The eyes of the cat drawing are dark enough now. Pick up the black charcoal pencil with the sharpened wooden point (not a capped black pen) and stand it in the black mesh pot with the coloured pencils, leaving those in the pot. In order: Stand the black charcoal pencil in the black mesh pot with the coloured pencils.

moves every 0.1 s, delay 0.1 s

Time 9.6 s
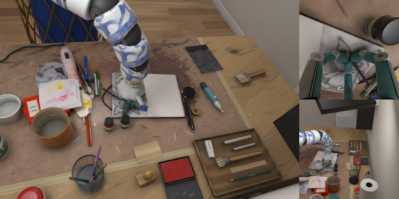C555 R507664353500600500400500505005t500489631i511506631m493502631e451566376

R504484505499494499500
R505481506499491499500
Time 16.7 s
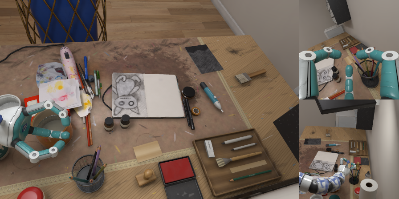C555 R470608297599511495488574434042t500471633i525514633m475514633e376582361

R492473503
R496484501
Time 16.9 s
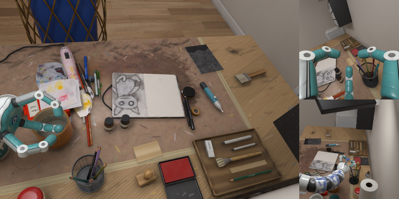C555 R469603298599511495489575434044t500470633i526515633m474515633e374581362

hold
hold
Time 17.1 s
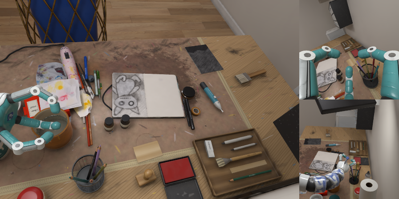C555 R468602298599510495489575434044t500470633i526515633m474515633e373581362

hold
hold
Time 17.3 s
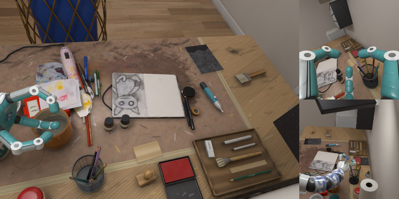C555 R468601298599510495490575434044t500470633i526515633m474515633e373581362

hold
hold
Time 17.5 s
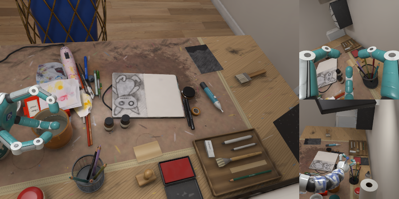C555 R468601298599510495490575434044t500470633i526515633m474515633e373581362

hold
hold
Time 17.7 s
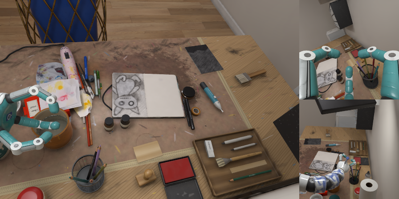C555 R468601298599510495490575434044t500470633i526515633m474515633e373581362

hold
hold
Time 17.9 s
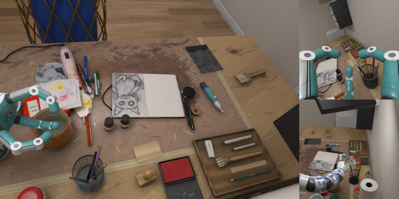C555 R468601298599510495490575434044t500470633i526515633m474515633e373581362

done
